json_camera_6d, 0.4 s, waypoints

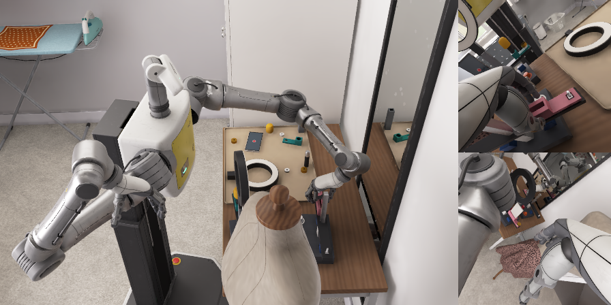R -246 168 1263, -5 88 48, 88 -19 43, 104, tips 9 -10 133, 25 112 135, 7 113 135, -11 113 131. L 356 182 1858, 1 76 65, 100 0 -3, 40, tips 14 -23 134, 25 -79 136, 7 -79 135, -11 -43 71. Base. Camera 1515, -4 -76 -65
{"right": {"position": [-0.246, 0.168, 1.263], "rotation": [-0.470, -0.443, 0.763, 0.881, -0.189, 0.433], "gripper": 0.104, "thumb": [0.009, -0.010, 0.133], "index": [0.025, 0.112, 0.135], "middle": [0.007, 0.113, 0.135], "ring": [-0.011, 0.113, 0.131]}, "left": {"position": [0.356, 0.182, 1.858], "rotation": [0.024, -0.650, 0.760, 1.000, 0.005, -0.028], "gripper": 0.040, "thumb": [0.014, -0.023, 0.134], "index": [0.025, -0.079, 0.136], "middle": [0.007, -0.079, 0.135], "ring": [-0.011, -0.043, 0.071]}, "base": [0.000, 0.000, 0.000]}

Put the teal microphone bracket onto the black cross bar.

{"right": {"position": [-0.246, 0.168, 1.263], "rotation": [-0.470, -0.443, 0.763, 0.881, -0.189, 0.433], "gripper": 0.104, "thumb": [0.009, -0.010, 0.133], "index": [0.025, 0.112, 0.135], "middle": [0.007, 0.113, 0.135], "ring": [-0.011, 0.113, 0.131]}, "left": {"position": [0.356, 0.157, 1.858], "rotation": [0.024, -0.650, 0.760, 1.000, 0.005, -0.028], "gripper": 0.040, "thumb": [0.014, -0.022, 0.134], "index": [0.025, -0.079, 0.136], "middle": [0.007, -0.079, 0.135], "ring": [-0.011, -0.044, 0.071]}, "base": [0.000, 0.000, 0.000]}
